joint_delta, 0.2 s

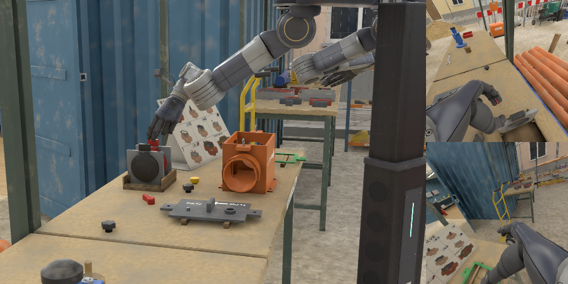R joints -21 62 100 118 3 -102 -23, 469 -339 333, 58 58 -57, 71 -71 1, 96, tips 15 -12 123, 21 106 124, 4 106 125, -13 107 122, -28 104 102. L joints 45 57 -78 74 20 -110 158, 524 405 194, 38 21 -90, 64 -76 9, 28, tips 15 -26 124, 24 -68 125, 6 -68 125, -10 -40 66, -21 -39 60. Torso joints 769. Base. Camera -957 1269 544, 78 -58 -21, -60 -80 0

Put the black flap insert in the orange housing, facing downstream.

R493501499498497508502500 L497501501491501506497499t500500500i500500500m500500500l500500500 B509504494
